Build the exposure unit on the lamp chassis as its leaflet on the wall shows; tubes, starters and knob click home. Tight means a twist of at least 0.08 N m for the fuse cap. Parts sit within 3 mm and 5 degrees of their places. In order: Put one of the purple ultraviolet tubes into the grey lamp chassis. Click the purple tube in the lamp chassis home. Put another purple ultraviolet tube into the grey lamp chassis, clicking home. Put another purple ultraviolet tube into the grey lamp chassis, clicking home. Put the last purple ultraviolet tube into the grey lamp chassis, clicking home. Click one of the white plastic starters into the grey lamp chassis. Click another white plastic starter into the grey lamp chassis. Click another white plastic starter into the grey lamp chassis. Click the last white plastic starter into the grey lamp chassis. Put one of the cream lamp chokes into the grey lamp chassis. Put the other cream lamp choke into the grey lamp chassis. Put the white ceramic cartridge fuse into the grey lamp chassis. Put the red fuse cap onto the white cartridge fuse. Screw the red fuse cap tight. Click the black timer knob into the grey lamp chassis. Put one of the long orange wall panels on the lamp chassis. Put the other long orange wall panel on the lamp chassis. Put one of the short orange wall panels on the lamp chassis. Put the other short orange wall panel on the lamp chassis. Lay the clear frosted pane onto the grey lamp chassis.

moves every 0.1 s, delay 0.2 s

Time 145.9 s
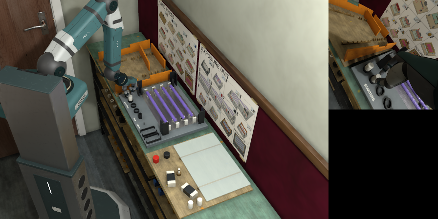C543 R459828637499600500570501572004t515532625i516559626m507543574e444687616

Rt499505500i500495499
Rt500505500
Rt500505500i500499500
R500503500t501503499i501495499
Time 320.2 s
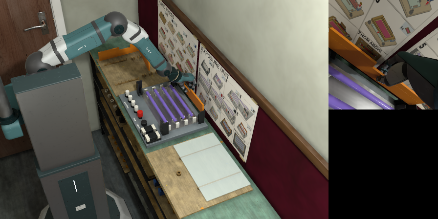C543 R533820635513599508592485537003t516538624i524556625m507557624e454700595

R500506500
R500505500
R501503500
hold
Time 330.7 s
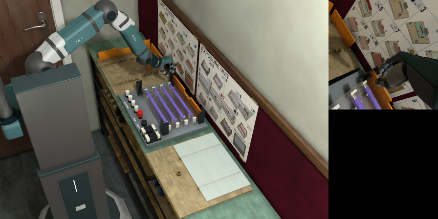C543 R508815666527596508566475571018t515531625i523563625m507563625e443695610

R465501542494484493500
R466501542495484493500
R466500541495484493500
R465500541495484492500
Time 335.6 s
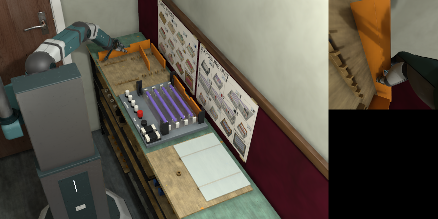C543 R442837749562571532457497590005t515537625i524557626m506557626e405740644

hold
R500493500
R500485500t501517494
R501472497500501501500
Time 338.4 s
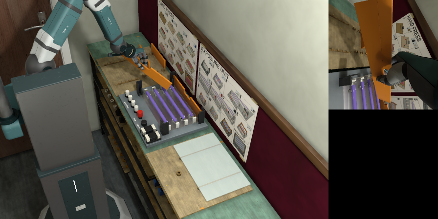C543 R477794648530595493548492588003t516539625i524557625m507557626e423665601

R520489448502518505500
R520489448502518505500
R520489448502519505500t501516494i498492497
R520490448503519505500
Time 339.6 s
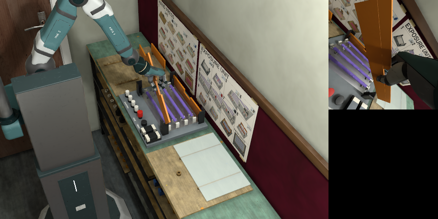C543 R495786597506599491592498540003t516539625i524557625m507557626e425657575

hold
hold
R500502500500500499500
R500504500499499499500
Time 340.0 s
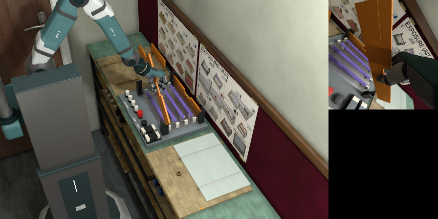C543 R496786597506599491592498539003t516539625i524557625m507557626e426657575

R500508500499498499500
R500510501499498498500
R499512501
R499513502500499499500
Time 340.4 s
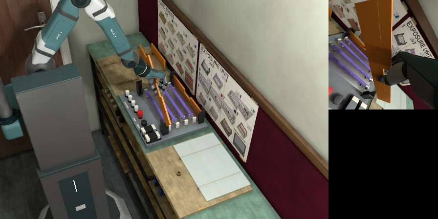C543 R496789597508599490591497541003t516539625i524557625m507557626e427658576

R497515506501499500500
R495517511502500501500
R494522514503500502500
R494525515
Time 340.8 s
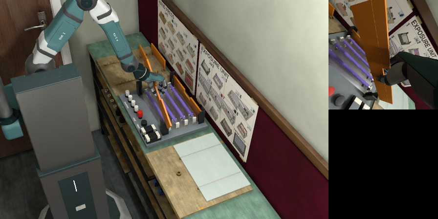C543 R495795598509599491591496542003t516539625i524557625m507556626e432662577

R494527513502500501500
R495528511502500501500
R496527508502500500500
R497524505
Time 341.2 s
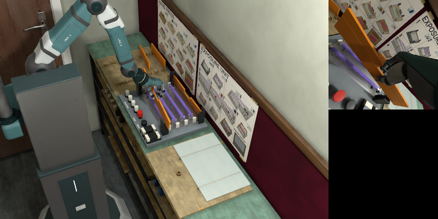C543 R493806604507600494591496542003t515539625i524557625m507556626e438669582

R499515503501500500500
R499505502
R499493502
R498485503500499500500
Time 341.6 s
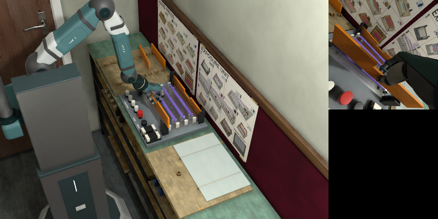C543 R492814605507600495591496542003t515539625i524557625m507556626e444676585

R496486509500498500500
R493491515500496500500
R493496516500496500500
R494498513500497500500
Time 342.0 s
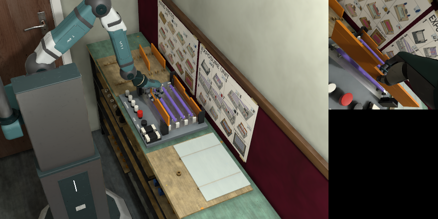C543 R491809608507600496590496544003t515539625i524557625m507556626e441673586

R496499507
R498500503500499500500
hold
hold
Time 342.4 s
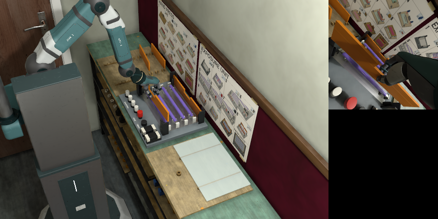C543 R489809612507600496588496547003t515539625i524557625m507556626e440672588

hold
R500496501501501501500
R500493503502503502500
R500493504502503503500
R500495504502503503500
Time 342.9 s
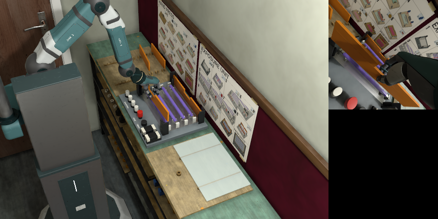C543 R489808613507600496588496547003t515539625i524557625m507556626e439672588

R500498503502503502500
R500501502
R500502501500501501500
hold
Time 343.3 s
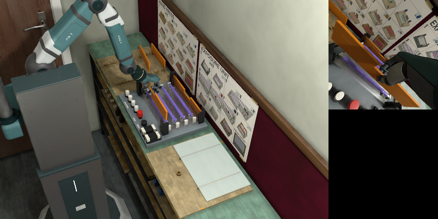C543 R489806614503600499590498543003t515539625i524557625m507556626e438670588

R500499500500500500500
hold
hold
hold
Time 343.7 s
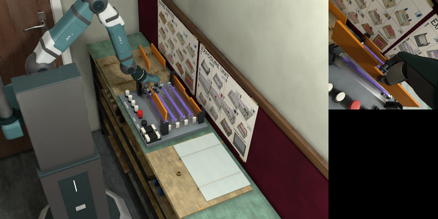C543 R489807614502600499591498542003t515539625i524557625m507556626e438671588

R500502500
R499504501
R499507501
R499508501
R500509500
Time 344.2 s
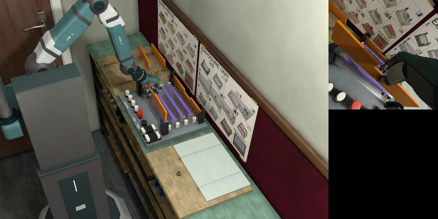C543 R488808615502600499591498542003t515539625i524557625m507556626e439671588

R500508500
R500506499
R500505498
R501505498
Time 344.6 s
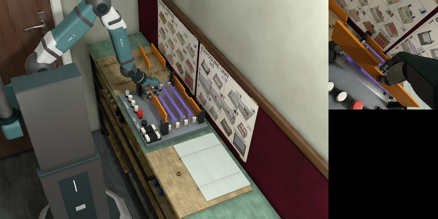C543 R488812615502600499591498542003t515539625i524557625m507556626e441674590

R501506498
R500507499
R498509499
R496509497
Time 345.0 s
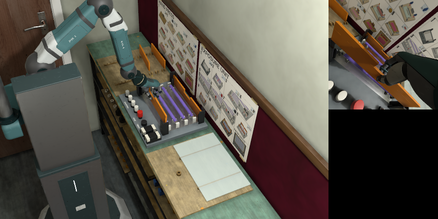C543 R488814614502600499591498542003t516539625i524557625m507556626e442676590

R494507497
R494506497
R496505497
hold
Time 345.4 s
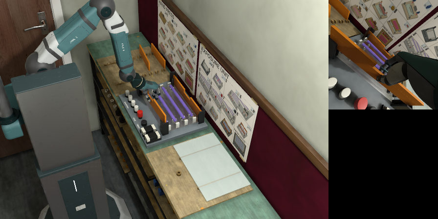C543 R487817614502600499591498542003t516539625i524557625m507556626e444679591

R499501499
hold
hold
hold
R500502499
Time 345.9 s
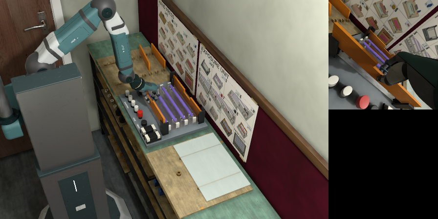C543 R486819613502600499591498542003t516539625i524557625m507556626e445680591

R500504499
R500507499499500501500t500516495
R500510500499500502500
R500513500
R500516499
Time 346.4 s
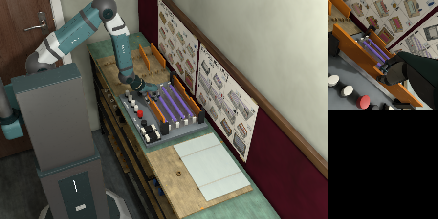C543 R486820613502600499591499542003t516539625i524557625m507556626e446681591

R500518499
R500519500
R500516500
R499513500
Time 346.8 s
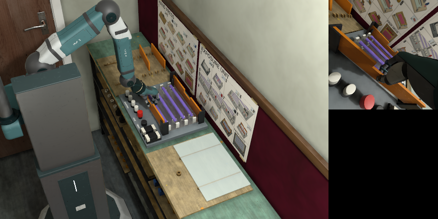C543 R486826613501600498591500542003t516539625i524557625m507556626e449687593

R499509500
R500505500
R500502500
hold
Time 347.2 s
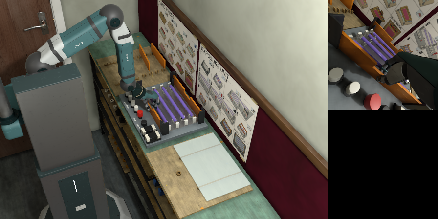C543 R486832613500600498591500542003t516539625i524557625m507556626e451692594

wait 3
Rt500508497i499496499m499495498
Rt501500500i500499500m500499500
Rt500498500i500502500m500502500
Rt500496500i500504500m500504500
Rt500492499i500509499m500508499
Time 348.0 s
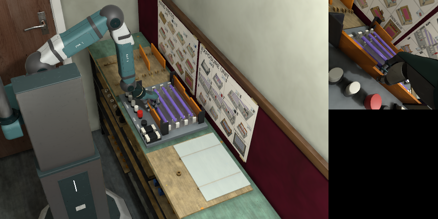C543 R486832613501600499591500542004t516537625i524557625m507556626e451692594

Ri500507500
Rt500497499i500502500m500503500
Rm499502501
R500498500
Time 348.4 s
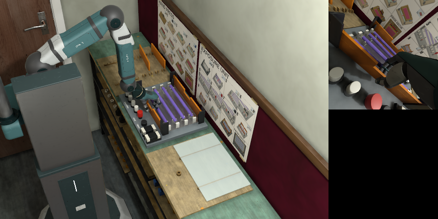C543 R486833613501600499591500542018t516530625i524564625m507562625e451692594

R500493500t499501500
R500487500
R500481500m500499500
R499481500
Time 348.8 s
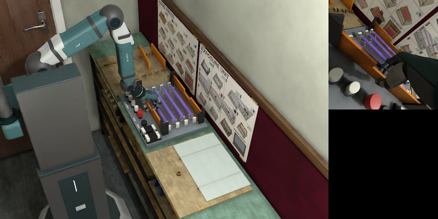C543 R486831613501600499591500542018t516530624i524563625m506564625e451691594

R500484500
R500489500
hold
hold
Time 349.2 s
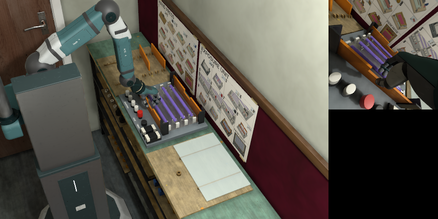C543 R486824613501600499591500542017t515531624i524563625m506563625e447684592

hold
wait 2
Rt500495501i500506502m500497498
Rt500482502i498520503m499486485
Rt500468501i496532501m499480467
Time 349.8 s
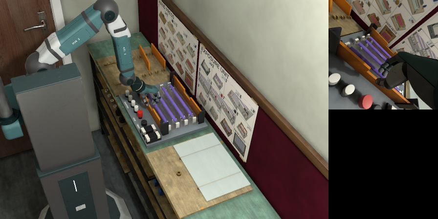C543 R486823613501600499591500542017t515531624i524563625m506563625e447683592

Rt500464498i493533497m500486457
Rt500474497i494522496m501497469
Ri496510497m501501484
Ri498503499
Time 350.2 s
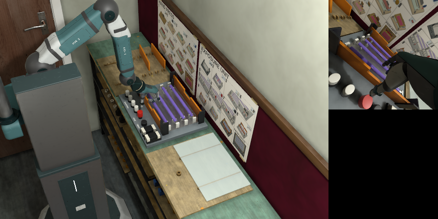C543 R486823613501600499591500542061t515496625i518600626m505542584e447683592

hold
R500499501m500500499
R500493501
R500486503500500500500t500501500i500499500
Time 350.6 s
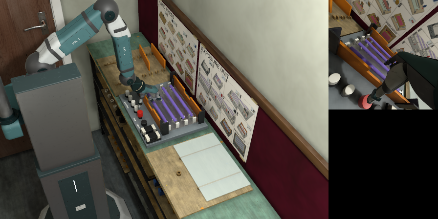C543 R486823613501600499591500542071t515488623i515605624m506543575e447683592

R498478510501499500500
R495474519503499500500t500504502i500498501
R493478532505499500500t500503501
R491486543507498501500t500506501i500498500
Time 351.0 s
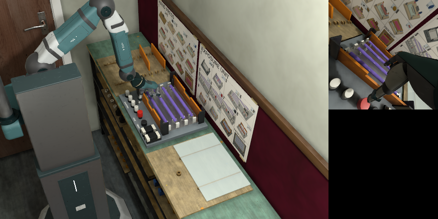C543 R486816616501600500590500543068t515489623i516601625m506544574e444679592

R490494550508498501500t500507502i500496501m500500499
R489498553509498501500t500506500i500497500m500500499
R488500554509499501500t500503501i500497501
R488500555509499502500t500506501i500493501m500500498
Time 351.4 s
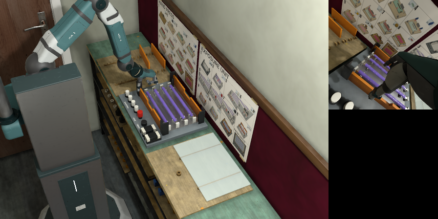C543 R482811635500600510589496545060t515496625i516598626m506544574e437675598

R488501555509499502500t500502499i500497499m500500501
R488500555509499503500t500506499i499494499
R488500555509500503500t500499500i500502500m500500501
R488500554509500503500t500507500i500493500m500500497
